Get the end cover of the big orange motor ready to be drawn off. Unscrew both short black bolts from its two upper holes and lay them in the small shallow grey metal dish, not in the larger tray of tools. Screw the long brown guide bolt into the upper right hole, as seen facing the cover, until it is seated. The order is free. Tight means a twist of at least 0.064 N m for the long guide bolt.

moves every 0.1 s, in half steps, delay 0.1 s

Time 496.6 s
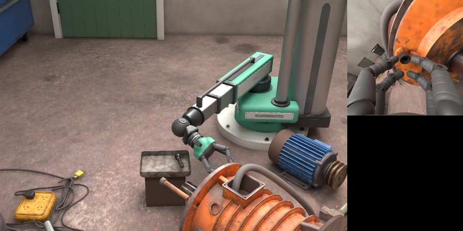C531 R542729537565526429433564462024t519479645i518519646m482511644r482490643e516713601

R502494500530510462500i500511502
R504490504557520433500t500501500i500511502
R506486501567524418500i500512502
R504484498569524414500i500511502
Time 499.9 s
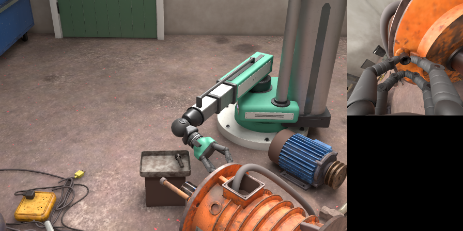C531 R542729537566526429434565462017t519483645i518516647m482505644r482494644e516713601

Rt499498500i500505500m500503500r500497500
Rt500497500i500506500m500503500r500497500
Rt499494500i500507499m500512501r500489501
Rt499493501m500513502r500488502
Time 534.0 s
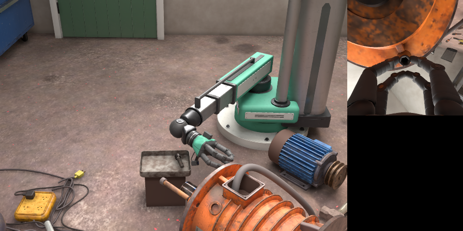C531 R542721535568513428561544566017t519483645i518516646m482505643r482495644e514713600

R505514509429482584500i500465480
R503516508429480584500
R501516506431480584500
R496516504431478584500
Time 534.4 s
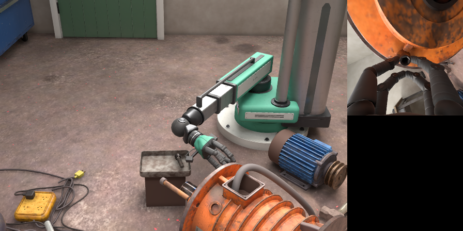C531 R543724537567518428509594532017t519483645i518516647m482505643r482496644e516713602

R494518501431476584500
R492516499431476584500
R490514497436476578500t499515494i500471486m500479489r500521488
R492510497461484549500t500505499i500489497m500492497r500508497
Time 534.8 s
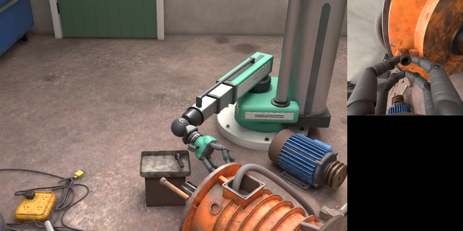C531 R542727538567523429448583478017t519484645i518517647m482505643r482496644e516713601

Rt500499500i500501500m500501500r500499500
R500502500498500504500t500498500i500502500m500502500r500498500
Rt500498499i500504499m500503499r500497499
Rt500497499i500504499m500503499r500496499
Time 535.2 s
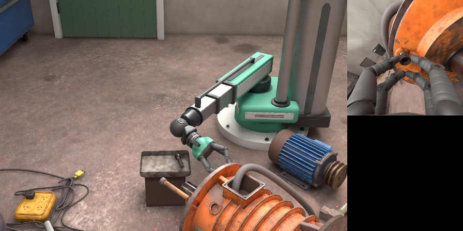C531 R541729537566525430434565461021t519481645i518519648m482507644r482494644e515713601

Rm500503500r500497500
Rt500498500i500503500
R500500500506502495500t500501500i500504501
R504494502530512466500t500503500
R508490503555522435500t500504500i500505501
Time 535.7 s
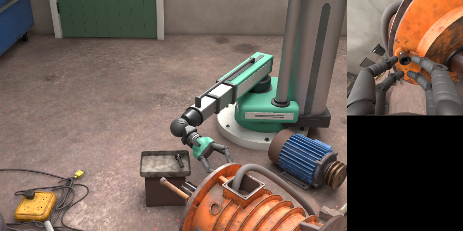C531 R541729537566525430435566462026t519478645i518520646m482511644r482490644e515713601

R508486501566524420500
R506486499567524416500i500504501
R504486498569524416500t500502500i500500501
R500484496569522416500i500499500
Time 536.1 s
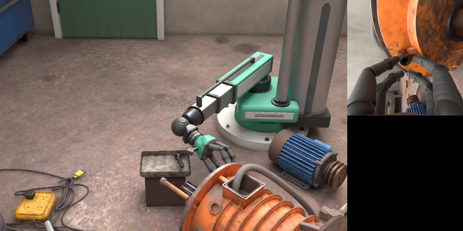C531 R543726538567521429480597509028t519481645i518524647m482511644r482490644e516713602

R497484494569518418500
R495486492571516418500t500503499i500498499
R491490491571516418500t500503499
R491492491568516424500t499498501i500494499m500501502r500499502
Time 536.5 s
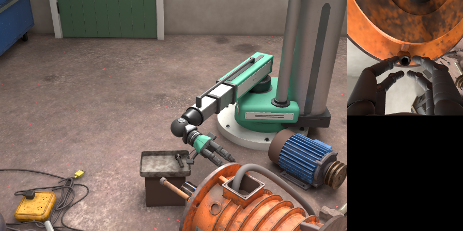C531 R542722536568515428543572555026t519481645i518523647m482511644r482490644e515713601

R495496494543510453500
R498498498t500497501i500494500m500500502r500500502
R500498500502500498500i500495500m500498501
Rt500504499i500494498m500496498r500504498
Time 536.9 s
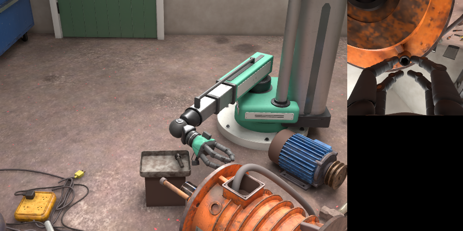C531 R541721535568513428567531568024t518479646i518519647m482512646r482489646e514713600

Rt500514495i500481491m500483491r500517491
Rt500522490i500469483m500473483r500528483
Rt500523489i500467481m500473483r500527483
R498500500495498507500i500467482r500526484
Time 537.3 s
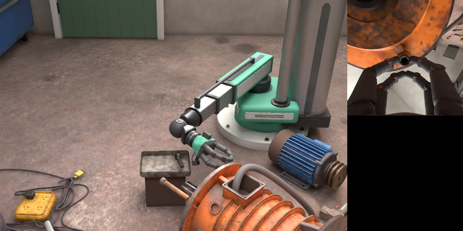C531 R541721535568513428567531568018t519482645i518516646m482506643r482495643e514713600

R503504506470494536500
R507508509443488567500
R507510511430484580500
R505514509429482584500
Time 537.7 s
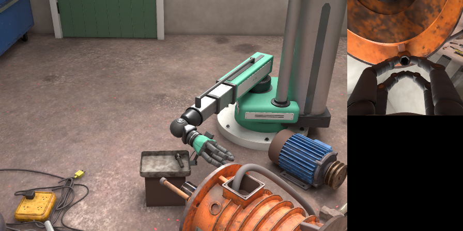C531 R542722536568514428552561560017t519483645i518516646m482505643r482496643e515713601

R503516508429482584500
R501516506431480584500
R496518504431478584500t499520491i500465480
R494518503431476586500
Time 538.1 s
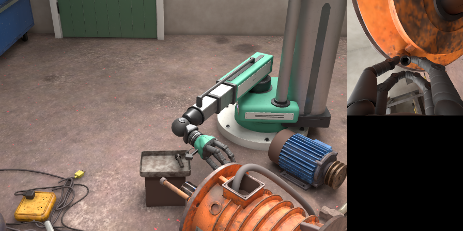C531 R543725538567519428493598519017t519484644i518517647m482505643r482496643e516713602

R492516499431476584500
R490514497436476578500t500515494i500472486m500480489r500520489
R492510499461484549500t500505498i500490496m500493497r500507497
Rt500499500i500501500m500501500r500499500
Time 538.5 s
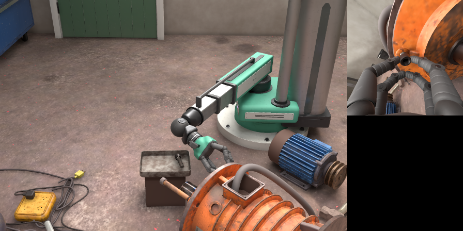C531 R541728537567524429439572467017t519484644i518517647m482505643r482496643e515713601

R498502500498500504500t500498500i500502500m500502500r500498500
Rt500498500i500503500m500503500r500497500
Rt500498500i500503500
hold
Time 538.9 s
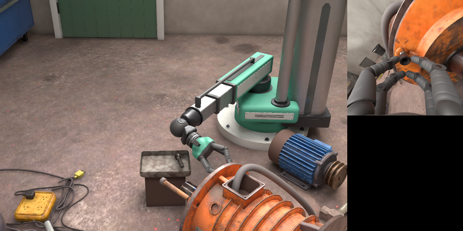C531 R541729537566525430434564461024t519480645i518520647m482508643r482493644e515713601

hold
R502498500506502495500
R506494501530512466500
R508490503555522433500t500501500i500502500
R508488503566524420500t500503500
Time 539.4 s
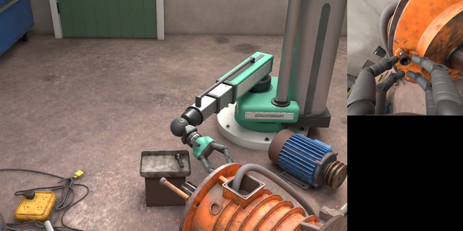C531 R541728538566525429440575471025t519479645i518521647m482509644r482492644e515713601

R506486501567524418500t500504500
R502484498569522418500t500504499
R499484494569522416500t500504499i500499500
R497486492571520416500t500505498
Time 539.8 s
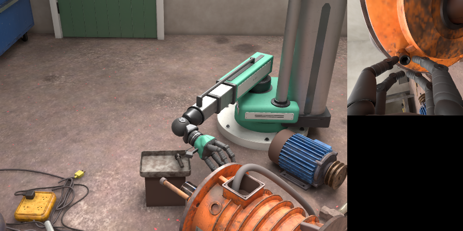C531 R543725538567519428496597522026t519480645i518522647m482509644r482492644e516713602

R495486492571518418500
R491490491571516418500t500505498
R491492491568514422500t499497502i500496500m500502503r500498503
R493496495543508453500t500496502i500495500
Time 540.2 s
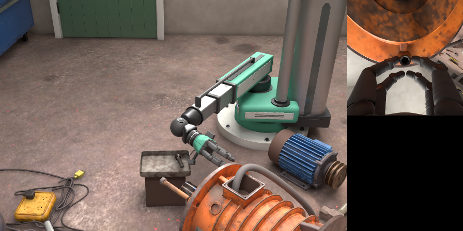C531 R542722536568514428555556562024t519482645i518522647m482509644r482492644e515713601

Ri500495500m500500503
R500500500502500498500t500499501i500499500m500501501r500499501
Rt500509497i500486494m500488494r500512494
Rt500519492i500474487m500476486r500524486
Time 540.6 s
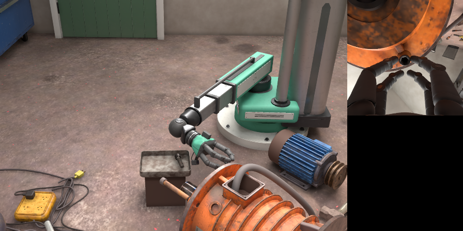C531 R541721535568514428566531568024t519478647i518519647m482511647r482489647e514713600

Rt500524489i500465481m500469480r500532480
Ri500467482m500474483r500527483
R498500500494500505500i500467482m500474484
R502504504468494534500
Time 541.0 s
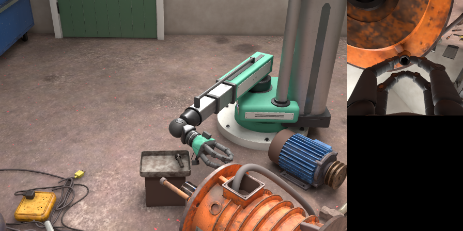C531 R541721535568514428566531568017t519483645i518516646m482506643r482496643e514713600

R507508509441488567500
R507512509430484580500
R505512509429482584500
R503514508429482586500
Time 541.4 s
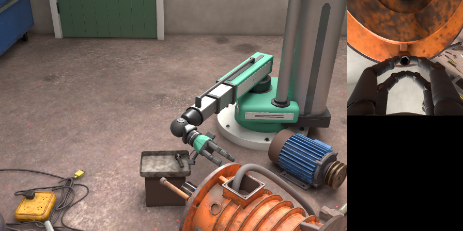C531 R542722537568515428540575553017t519483645i518516646m482506643r482496643e515713601

R501516506431480586500
R498518504433478586500i500465480
R494518501431476584500
R492518499431474582500
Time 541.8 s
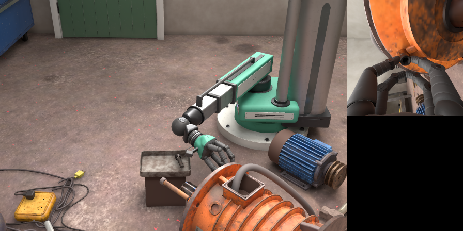C531 R543726538567521428476597506017t519484644i518517647m482506643r482496643e516713602

R490514497436476578500t499514494i500472486m500479488r500521488
R494510497461484549500t500505499i500490497m500493497r500507497
R498504498488494517500t500499500i500501500m500501500r500499500
R500502500498500504500t500498500i500502500m500502500r500498500
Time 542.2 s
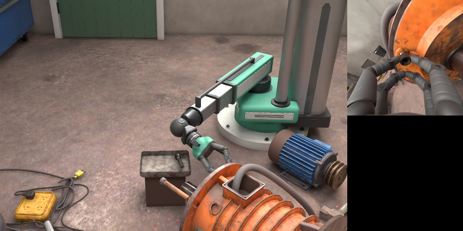C531 R541728537567525430435566462018t519483645i518517647m482506644r482495644e515713601

Rt500498500i500504500m500503500r500497500
Rt500498500m500503500r500497500
R500500500i500503500
Rt500499499
hold
